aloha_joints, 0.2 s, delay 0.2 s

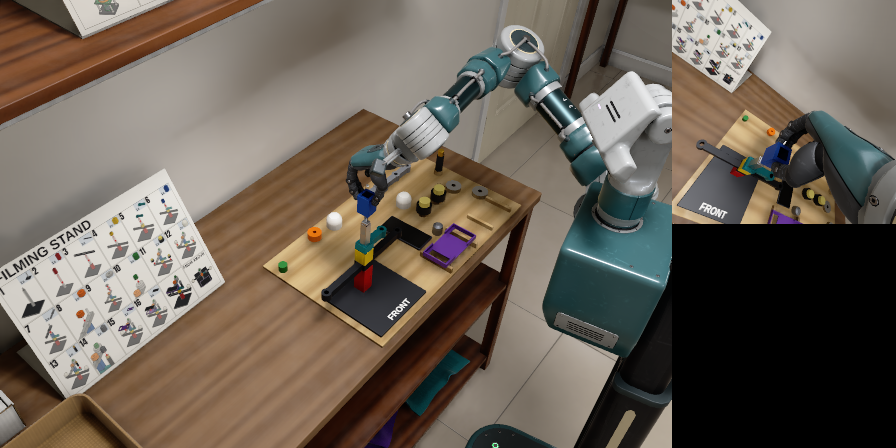R joints 116 26 -96 112 76 -90 95, 506 10 291, 0 -1 -100, 98 -18 0, 24, tips 15 26 124, 24 65 126, 6 66 125, -10 43 56, -22 42 50. Torso joints 666. Base. Camera 53 933 1179, 36 -63 -69, -87 -50 1
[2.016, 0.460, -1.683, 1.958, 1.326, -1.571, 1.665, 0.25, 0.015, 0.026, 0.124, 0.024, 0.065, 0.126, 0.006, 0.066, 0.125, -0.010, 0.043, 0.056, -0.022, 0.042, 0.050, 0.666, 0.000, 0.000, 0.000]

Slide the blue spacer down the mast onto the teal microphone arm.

[2.006, 0.452, -1.690, 1.960, 1.318, -1.589, 1.732, 0.09, 0.019, 0.048, 0.117, 0.022, 0.052, 0.123, 0.005, 0.056, 0.122, -0.010, 0.044, 0.055, -0.021, 0.041, 0.051, 0.666, 0.000, 0.000, 0.000]
